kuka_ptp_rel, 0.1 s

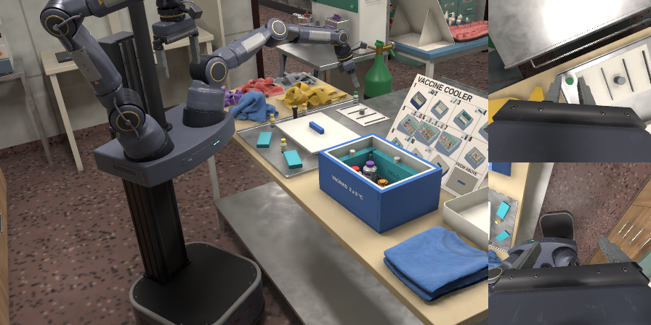R joints -51 -1 -24 85 -19 105 24, 331 -200 504, 0 0 -100, 0 -100 0, 110. L joints 76 61 30 29 -25 58 -32, 344 834 98, 28 19 -94, 54 -84 0, 29. Torso joints 581. Base. Camera 1231 -1088 883, -56 68 -48, 80 59 -10

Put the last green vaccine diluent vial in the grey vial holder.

L: PTP_REL {A1 0.06, A2 0.88, A3 -0.15, A4 -0.07, A5 0.03, A6 -0.83, A7 -0.21}
